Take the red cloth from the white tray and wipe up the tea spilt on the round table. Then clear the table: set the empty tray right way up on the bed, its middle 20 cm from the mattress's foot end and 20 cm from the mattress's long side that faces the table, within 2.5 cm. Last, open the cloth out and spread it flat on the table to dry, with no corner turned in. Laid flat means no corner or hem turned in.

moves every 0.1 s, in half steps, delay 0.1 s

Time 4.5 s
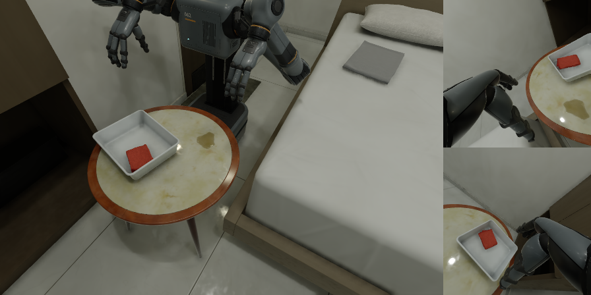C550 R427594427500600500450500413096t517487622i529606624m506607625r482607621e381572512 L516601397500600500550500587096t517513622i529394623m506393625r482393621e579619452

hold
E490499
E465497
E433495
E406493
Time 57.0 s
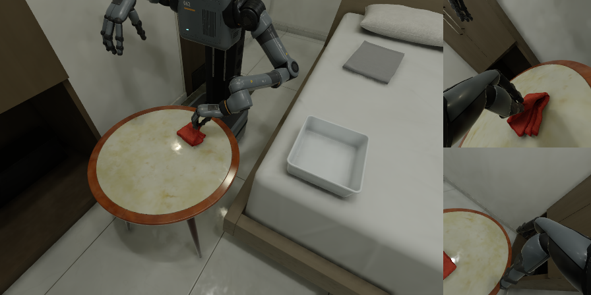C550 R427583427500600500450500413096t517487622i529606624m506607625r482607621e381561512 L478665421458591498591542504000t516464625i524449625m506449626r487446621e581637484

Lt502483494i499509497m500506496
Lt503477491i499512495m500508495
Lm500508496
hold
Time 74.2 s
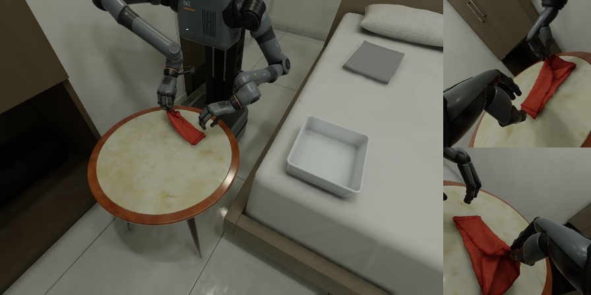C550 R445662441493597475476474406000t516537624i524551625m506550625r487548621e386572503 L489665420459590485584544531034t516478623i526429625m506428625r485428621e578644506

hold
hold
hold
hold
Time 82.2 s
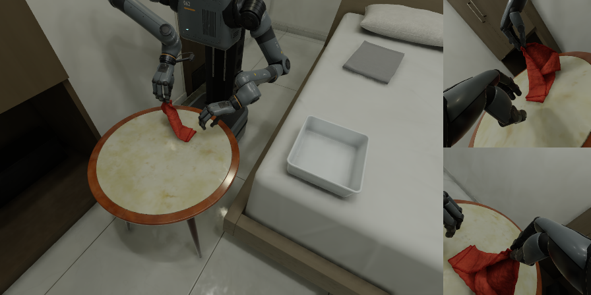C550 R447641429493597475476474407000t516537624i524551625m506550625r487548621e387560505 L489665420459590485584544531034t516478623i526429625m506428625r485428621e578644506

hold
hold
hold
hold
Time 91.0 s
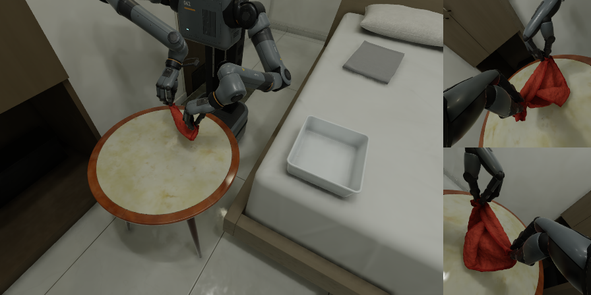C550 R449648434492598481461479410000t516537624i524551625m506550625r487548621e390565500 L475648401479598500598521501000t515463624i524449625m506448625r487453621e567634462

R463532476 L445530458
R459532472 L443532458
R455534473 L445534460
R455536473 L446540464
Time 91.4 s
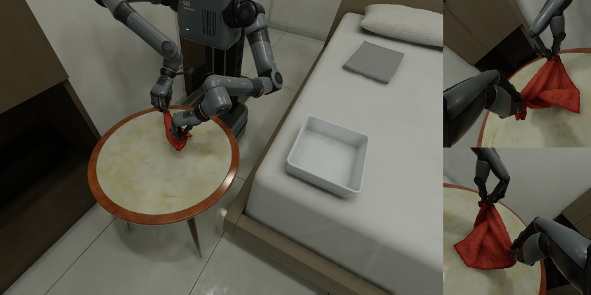C550 R441655429492598481461479410000t516538624i524551625m506550625r487548621e389568500 L463655393480598500598520501000t515463624i524449625m506448625r487453621e556634454

R453538473 L448544463
R451540473 L448546463
R451538473 L450544465
R451536473500502500500 L450542467
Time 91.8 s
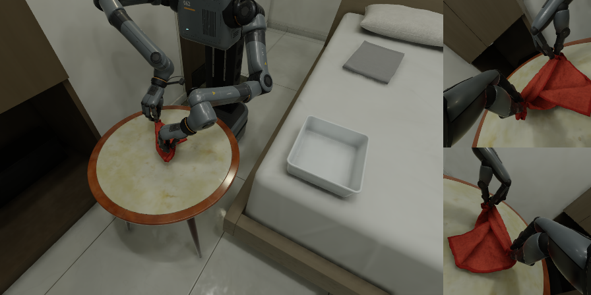C550 R431663422492598481461479410000t516538624i524551625m506550625r487548621e387573501 L451665386480598500598520501000t515463624i524449625m506448625r487453621e544633450

R453530475500506500500 L450538467
R457526476500510500500 L452534469498498498500
R457522476500512500500 L452530469498498496500
R460518480500514500500 L457524470497500494500
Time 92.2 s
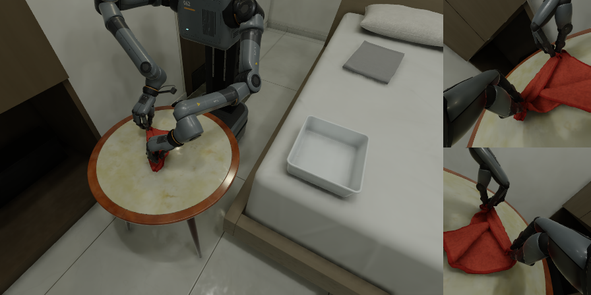C550 R422670417491598482456479413000t516538624i524551625m506550625r487548621e386577501 L441673379481598500598519501000t515463624i524449625m506448625r487453621e531630446

R475510489 L474514481
R490504497
hold
hold
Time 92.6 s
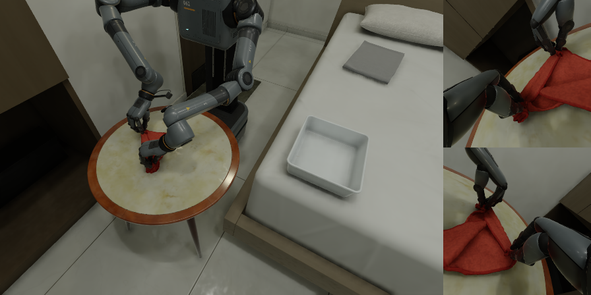C550 R418671414490598482451479415000t516538624i524551625m506550625r487548621e387579501 L436676377483598500598517500000t515463624i524449625m506448625r487453621e522626443

hold
hold
L502500498500498500500
hold
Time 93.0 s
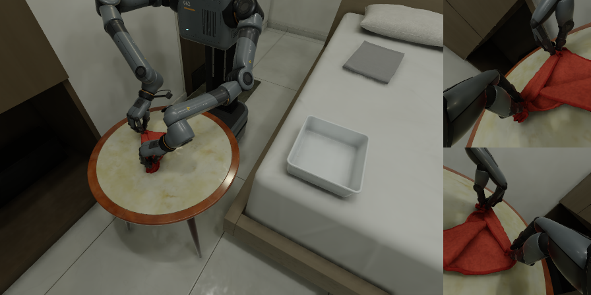C550 R418671414490598482451479415000t516538624i524551625m506550625r487548621e387580501 L436676377483598499598517500000t515463624i524449625m506448625r487453621e522626444

L500500500500500500500
hold
hold
hold
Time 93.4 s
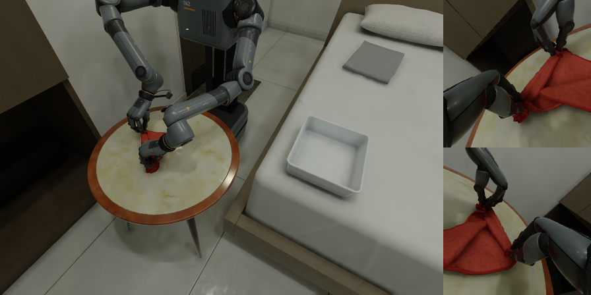C550 R418671414490598482451479415000t516538624i524551625m506550625r487548621e387580501 L436676377482598500598518500000t515463624i524449625m506448625r487453621e522626444

hold
Lt504482493i499509496m500503497r500496500
L504502498t503499498i501492501m500492499r499490501
L504502496t502512500i502483501m500482501r498480501
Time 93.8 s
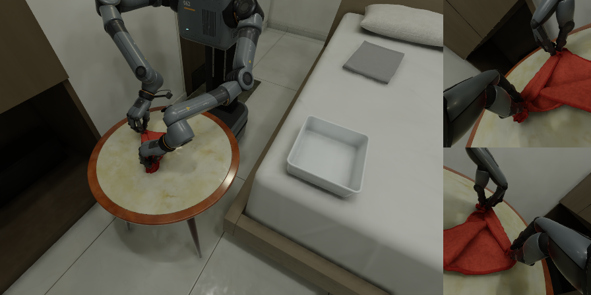C550 R418671414490598482451479415000t516538624i524551625m506550625r487548621e387580501 L436676377482598500598518500000t515463624i524450625m506447625r487451621e522626444

Lt502515500i502479500m500486500r498478501
Lt501516500i502482498m500485500r499486499
L500500502t500508500i501491499m500491499r499493499
Lt500502500m500496500
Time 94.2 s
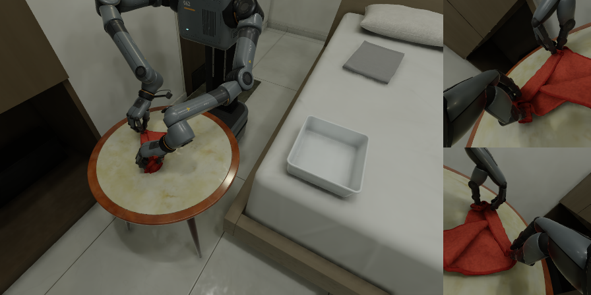C550 R417672415490598482451479415000t516538624i524551625m506550625r487548621e387579501 L436676376483598499598517500033t517478624i526429625m506429625r485429622e522626443

Lm500501500
Lm500503500
hold
hold
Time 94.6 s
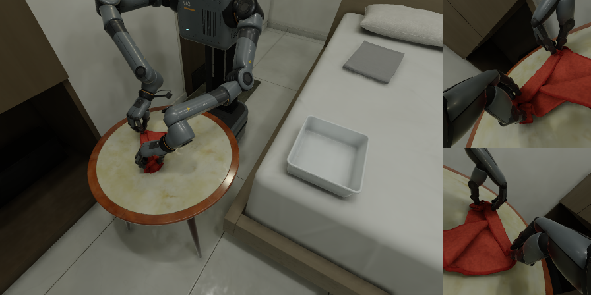C550 R417672415490598482452479415000t516538624i524551625m506550625r487548621e387579501 L436676376483598499598517500034t517478624i526428625m506428625r485428621e522626444

hold
hold
L500496500
L504482502
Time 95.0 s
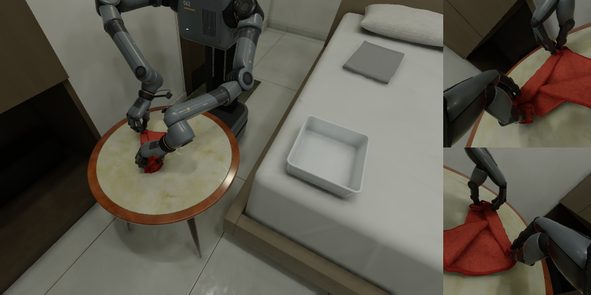C550 R417672415490598482452479415000t516538624i524551625m506550625r487548621e387579501 L436676376483598499598517500034t517478624i526428625m506428624r485428621e522626444

L508464503
L513452507
L515448510
L526464533499502494500
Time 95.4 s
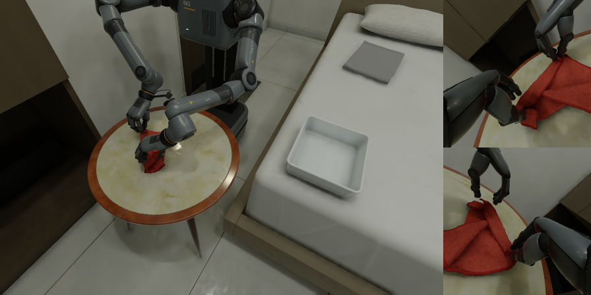C550 R417672415490598482452479415000t516538624i524551625m506550625r487548621e387579501 L438668377483598499598517501034t517478624i526428625m506428624r485428621e525626443

L535488561501506490500
L541508580500510486500
L543516586500510486500
L541522582500510486500
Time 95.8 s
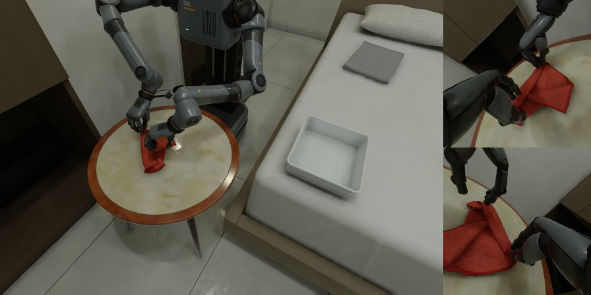C550 R417672415490598482452479415000t516538624i524551625m506550625r487548621e387579501 L446666391490600499599510496034t517478624i526428625m506428624r485428621e537631447

L534528571503508488500
L519536546503506494500
L507544523
L497542510
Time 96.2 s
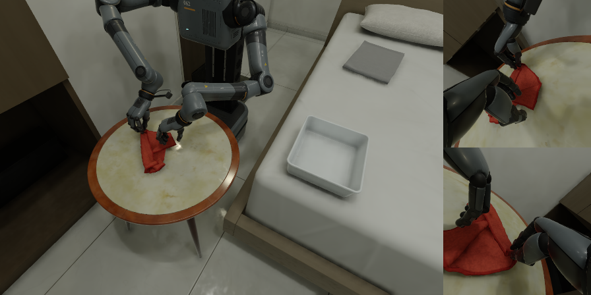C550 R417671415490598482452479415000t516538624i524551625m506550625r487548621e387579501 L453672403496600500600504491034t517478624i526428625m506428624r485428621e546636453

L496538504
L498528502
L500520502
L500510500
